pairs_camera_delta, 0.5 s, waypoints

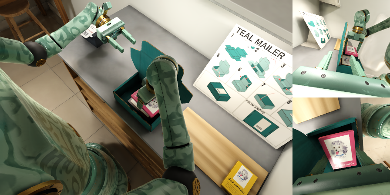R 11 5 650, -16 36 92, -74 58 -35, 84. L -77 -211 684, 71 68 -18, -69 62 -37, 55. Base. Camera 675, 4 -48 -88

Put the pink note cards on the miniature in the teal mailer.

R: position x=-14 y=+15 z=+70 rotation rx=+0.6 ry=-1.6 rz=-3.1 grip=-2 | L: position x=+0 y=+0 z=+0 | base forward=+0 left=+0 turn_left=+0.0
